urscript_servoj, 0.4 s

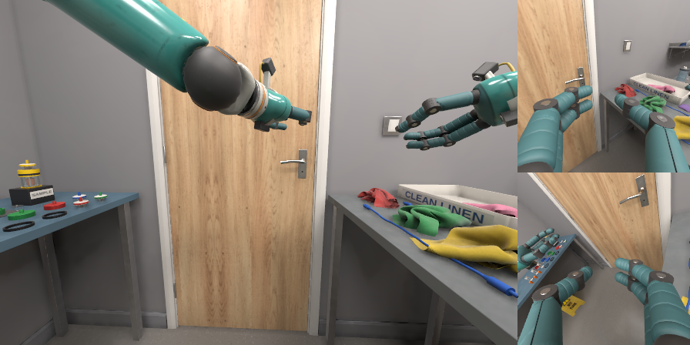R joints 100 78 -94 90 -12 27 -131, 619 -188 268, 52 76 -40, 61 -65 -46, 32, tips 0 -25 146, 12 24 147, -12 24 147. L joints 121 54 -116 112 -4 -52 -145, 633 48 300, 92 -37 -10, -38 -92 -7, 31, tips 0 25 145, 12 -24 147, -12 -24 147. Torso joints 477. Base. Camera 198 22 240, 96 24 -14, 24 -97 0
servoj([1.7463, 1.3683, -1.6454, 1.5664, -0.2176, 0.4785, -2.2834]) # right
rq_move(191) # right
set_thumb([0.000, -0.025, 0.146]) # right
set_index([0.012, 0.024, 0.147]) # right
set_middle([-0.012, 0.024, 0.147]) # right
servoj([2.1187, 0.9490, -2.0310, 1.9522, -0.0619, -0.8990, -2.5305]) # left
rq_move(192) # left
set_thumb([0.000, 0.025, 0.145]) # left
set_index([0.012, -0.024, 0.147]) # left
set_middle([-0.012, -0.024, 0.147]) # left
set_torso([0.477])
set_base([0.000, 0.000, 0.0000])

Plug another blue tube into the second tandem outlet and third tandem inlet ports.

servoj([1.7586, 1.5141, -1.7101, 1.5400, -0.2201, 0.8513, -2.2168]) # right
servoj([2.1177, 0.9489, -2.0310, 1.9524, -0.0626, -0.8996, -2.5300]) # left
set_thumb([0.000, 0.025, 0.146]) # left
